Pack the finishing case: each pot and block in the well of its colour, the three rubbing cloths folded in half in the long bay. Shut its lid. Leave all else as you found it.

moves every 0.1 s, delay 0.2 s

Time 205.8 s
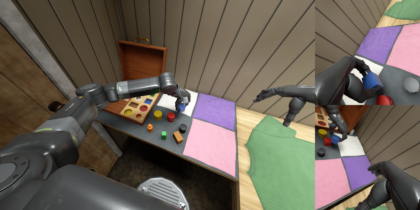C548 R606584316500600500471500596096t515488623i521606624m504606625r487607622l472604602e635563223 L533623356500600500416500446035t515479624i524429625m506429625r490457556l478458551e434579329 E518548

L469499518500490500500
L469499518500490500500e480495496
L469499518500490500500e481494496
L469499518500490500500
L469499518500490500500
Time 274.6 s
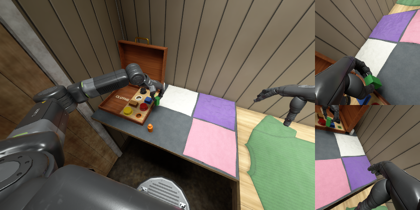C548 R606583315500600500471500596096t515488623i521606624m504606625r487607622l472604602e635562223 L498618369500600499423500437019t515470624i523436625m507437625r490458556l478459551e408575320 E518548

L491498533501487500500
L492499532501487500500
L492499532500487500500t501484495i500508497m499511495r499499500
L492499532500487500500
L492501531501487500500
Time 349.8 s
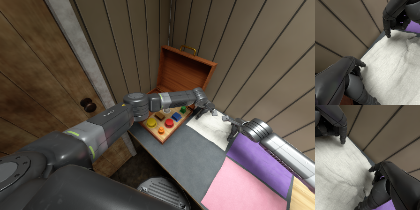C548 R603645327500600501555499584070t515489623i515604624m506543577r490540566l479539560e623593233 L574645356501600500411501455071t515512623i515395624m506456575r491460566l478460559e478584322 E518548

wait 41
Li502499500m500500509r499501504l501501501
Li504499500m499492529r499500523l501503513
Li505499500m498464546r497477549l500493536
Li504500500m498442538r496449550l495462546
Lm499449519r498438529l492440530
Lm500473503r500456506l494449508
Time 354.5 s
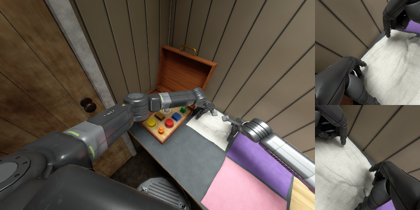C548 R603645327500600501555499584072t515488623i515606624m506544575r490540566l479539560e623593233 L574645356501600500411501455076t515513623i519395624m505447607r489459593l480464576e478584322 E518548

Lm500489499l498473495
Lr500492498l500490496
Ll500493496
hold
Ri501500500m500500506r500499502
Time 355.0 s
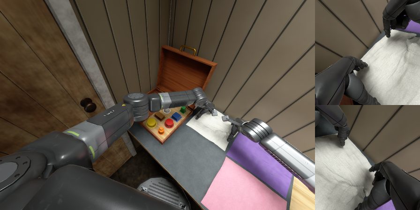C548 R603645327500600501555499584072t515488623i515606624m506544575r490540566l479539560e623593233 L574645356501600500411501455096t515512623i521399626m504395625r487396622l472401605e478584322 E518548

Ri503500500m499505524r499499519l501497508
Ri505500500m498529544r498513543l500503531
Ri505501500m497552541r497553551l496531547
Rm497549524r498566533l492561534
Rm501530505l493559510
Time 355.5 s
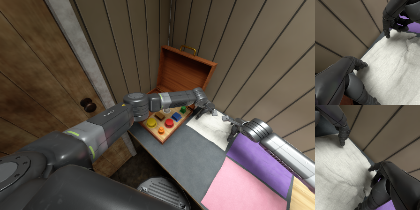C548 R603645327500600501555499584080t515488623i519605624m503559612r489544600l480538582e623593233 L574645356501600500411501455096t515512623i521399626m504393625r487393621l473399604e478584322 E518548

Rm501517499r501518499l497531495
Rm501509499r500507499l500512494
hold
Rr500503500l500506497
Rt500505501i500496501m500498500r500499500l499499501 Lt500499500i500498499m500502500r500502500l499502501
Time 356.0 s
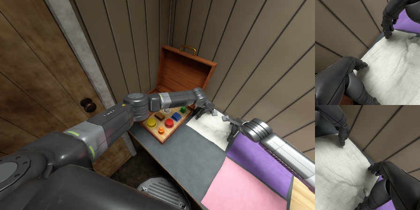C548 R603645327500600501555499584096t515488623i521606624m504605625r488605622l472599605e623593233 L574645356501600500411501455096t515512623i521399626m504393625r487393621l473399604e478584322 E518548

Rt500512501i500488501m500492500r500493500l500492504 Lt500495502i500502500m500506501r500506500
R499499499t500516501i500483501m500487500r500488500 L499499500500499500500t500493501m500506500r500506500
R499499498501501501500t500514500i500486500m500487500r500488500l501491504 L498499500500498500500t500494501m500505500r500505500
R498500498t500513500i500487500m500487500r500488500l500489502 L498499499500497499500m500503500
R498500498502502501500t500512500i500494500m500488500r500488500l500489501 L498500499500496499500
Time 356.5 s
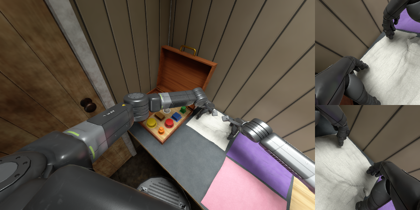C548 R603645327500600501555499584077t515502624i521591625m504595625r488597622l472594608e623593233 L574646357500600500411501454089t515507624i520405627m504399625r487399621l473403606e478584322 E518548

R498499498502502501500t500506500i500494500m500489500r500488500l500495500 L498500499500496500500t500499500i501493498
R499499497502501501500t500504500i500495500m500495500r500495500l500497500 L499500499500496500500t500494501i501494498m500501500
R499499497502501502500t500499500i500499500m500501500r500495500 L499499499501496500500t501500500
R499500497501502502500t500508500i500496500m500499500 L499500498500496500500t500501500i500498499
R499500498501502501500t500501500i500499500m500498500 L498500499500496500500i500498499
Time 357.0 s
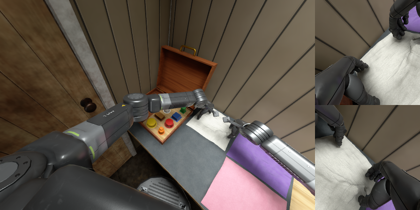C548 R603646326497600505557498582051t515514624i521580625m504580625r488582622l473582609e623594231 L574646357501600501415501448084t515502625i521403627m504402625r487401621l473403606e478585322 E518548

R499499498502501501500t500505500i500496500 L498500499500496500500i500497498
R499499497502501501500t500498500i500500501 L498499499500496500500t500501500i500496498
R499499497501502501500i500501500 L498499499500496499500
R498500497501502501500i500501500 L498500499500496499500t500497500i500492498
R498500497502501501500 L498500500500496500500t500492501i500494499m500502500
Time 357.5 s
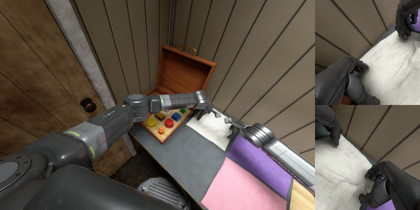C548 R603646325495600507559497580046t515517624i521578626m504579625r488579622l473581609e624594229 L573646356501600501419501441086t515505624i521405627m504402625r487401621l473403606e478585321 E518548

R499500498502501501500 L499500499500496500500t500488501i500498499m500503500
R499499499501501501500 L499499499501497500500t500503500i500499499m500499500
R499499499 Lt500507499i500501499
L499499500500499500500
L498499500
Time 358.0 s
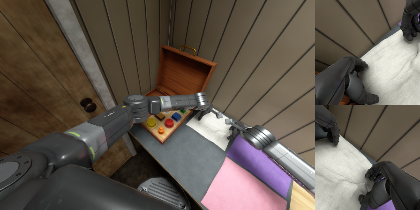C548 R602647324493599510561497579048t515516624i521578625m504579625r488579622l473581609e624594227 L573647356501600501423502436082t515499625i521401626m504403625r487401621l472403606e478586321 E518548

Ll500498499
hold
hold
R499501499 L499501499
R499505499 L499505499
R498507500 L499506499
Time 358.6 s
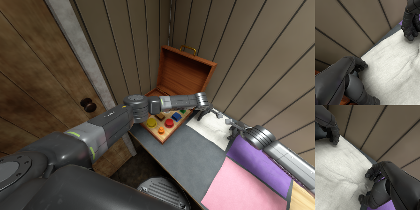C548 R603647324493599510561497579048t515516624i521578625m504579625r488579622l473581609e624594227 L573647356501600501423502436088t515504624i521402625m504402625r487401621l473403606e478586321 E518548

R498506500 L499505500
R498504500 L499504500
R499503499 L499503499
L499503499
hold
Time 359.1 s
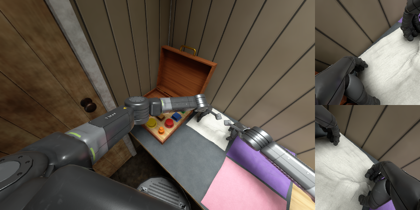C548 R602649324493599510561497579048t514516624i521578625m504579625r488579622l473581609e623595228 L573650357501600501423502436088t515505624i521402625m504402625r487401621l473403606e479587320 E518548

hold
Rm500499500
hold
R499502499t501498500i500501500m500501500r500501500l500501500
Rt501491500i500507500m500507500r500507500l500507500
R499502500t501483500i500513500m501514500r500512500l500509500 Lm501500500
R499502500t501475499i500516500m501521500r500516500l500511498
R499502500t501472498i500513500m500518500r500513500l500510496 L498502499
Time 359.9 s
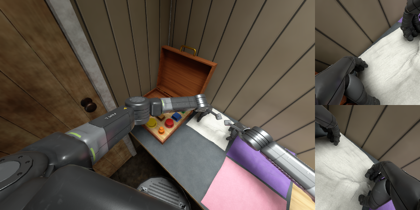C548 R603649324493599510561497579050t515515624i521580625m504580625r488581622l472584610e623595228 L574650357501600501423502436088t514505624i521402625m504402625r487401621l473403606e479587320 E518548

R498503499t501474496m500507500 Lt501499501
R498503499t500482496m500499500l500506497
R499502499t500491498m500499500
Rt499510503i500498501r500496500l499500500 Lt502499500
R499502499t499520505i499495501m500497501
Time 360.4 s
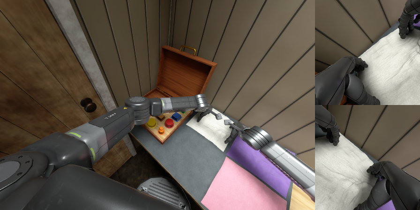C548 R603650325493599510561497579096t516488623i521598625m504601625r488598622l473595607e623595228 L573650357501600501423502436088t515505624i521402625m504402625r487401621l473403606e479587320 E518548

R500502500t499528505i499491501m500495501 Lt502500500m499500500
Rt500529504i500491501m500494501
R501503501t500522502i500495500
R502503501t500516501i500499500m500497500
R502503501t500511501i500502500r500499500 L499503500
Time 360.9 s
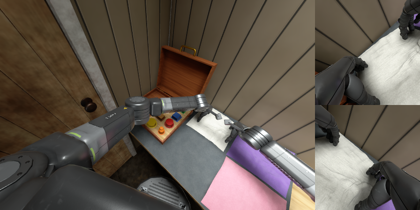C548 R603650325492599510561497579084t515496625i521590627m504600626r488595622l473593608e623595228 L574650357501600501423501436087t515504625i521402625m504401625r487401621l473403606e479587320 E518548

R502502501t500507501i500504500r500498500l500501500
Rt500504500i500504499m500499500 Lt502501499
Rt500503500i500503499 Lt502501499
Rt500502500i500503499m500501500
Rm499501500r500499500l500499500 Lm501500500
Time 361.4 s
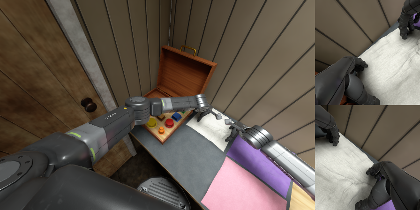C548 R603649325492599509561498579082t515498625i521591627m505597625r488593622l472593608e623595229 L574650357501600501423501436087t515504625i521402625m504402625r487401621l473403606e479587320 E518548

hold
Rt500502500 Lt502500501m500499501
R500502500500501500500
R500502500499501501500m500501500r500499500 L499503499499500501500t502500501
R500502500499500501500
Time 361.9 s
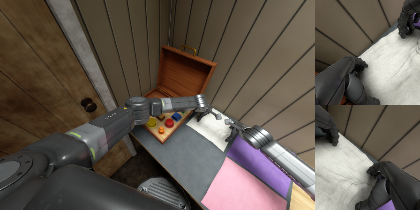C548 R604650326492599510561497579084t515497624i521594626m504597625r488592622l472592608e623595228 L574650357501600501423502436088t515505624i521402625m504402625r487401621l473402606e479587320 E518548

R500503499499500501500
R500503499r500499500
Rm500500501
Lm501498500
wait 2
R499504499t500506501i500497500m499500500 Lt500497499i500505500m500503500r500505500l500504502
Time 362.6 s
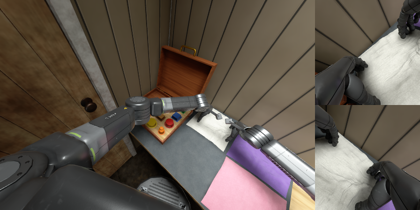C548 R604650326491599509562498579083t515497624i521594626m505596625r488591622l472593608e623595229 L574650357501600501423501436088t516505625i521402625m504402625r487401621l473402606e480587320 E518548

Rt500518501i500491500m499497500 Li500506500m500505500r500506500l500505502
Rt501530499i500485500m500493500l500499501 Lt500495500i500506500r500506500
R500503499t502537497i500484500m500489500r500499500 Lt500493500i500506500r500506500l500503501
Rt502535495i500486499m500487500r500496500l500496501 Lt500492500i500506500m500506500r500506500l500506501
Rt501530492i500485497m500482499r500491500l500491501 L498504500i500506500r500506500l500508501
R499503499t501519492i500483496m499478498r500486500l500487501 Lt500497500i500506500m500501500r500506500l500507501
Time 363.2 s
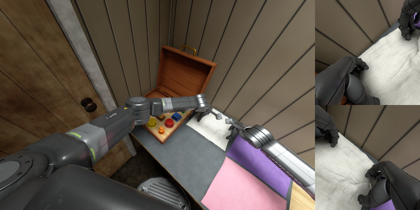C548 R604649326491599509562499579047t516524624i521577626m505593625r488590622l472592608e623595229 L574650357501600501423501436080t515502624i521410625m504403625r487409621l473408608e480587320 E518548

Rt501512495i500487497m500479498r500484500l500486500 Li500506501r500506500l500506500
Rt498480507i500506502m500496501r500490500l500493500 L497503499r500505500l500505500
R499499500500500500500t497484508i500504503m500509502r500499499l500499500 L499499500500500500500r500505500l500504500
Rt498488506i500502503l500497500 Li500504500r500505500l500505500
Rt499500501l500496500 Lr500505500l500505500
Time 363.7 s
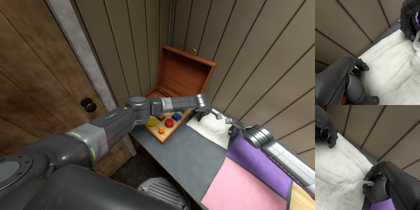C548 R604650326492599509562498579018t516537621i521565624m504575624r488577622l472575609e623595229 L574650357501600501423501436076t515499624i521413626m504404625r487418621l473420609e479587320 E518548

Rt500503500i500495500l500496500 Lt500500501i500503500r500505500l500505500
Rt500504500i500493499l500495500 Li500504500r500505500l500505500
Rl500495500 Lr500504500l500505500
Rt500504500i500495500l500495500 Li500504500r500504500l500505500
Ri500496500l500494500 Li500504500r500504500l500505500
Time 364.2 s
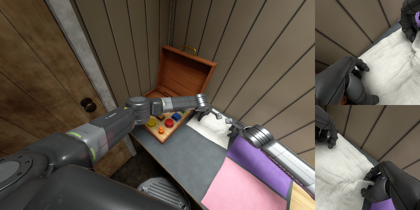C548 R604649326491599510562498579023t515533625i521560625m504581625r488578621l472570609e623595229 L574650357501600501423501436072t515498625i521417626m504404625r487426621l473428609e480587320 E518548

Rt500505499i500496500l500494500 Li500505500r500504500l500505500
Rt500506499i500495500l501494500 Lr500504500l500505500
Ri500496500l501494500 Lt500502500i500506500r500504500l500505500
Rt500504500i500495500l500494500 Lr500504500l500505500
Rt500504500i500494499l500494500 Li500506499r500504500l500505500
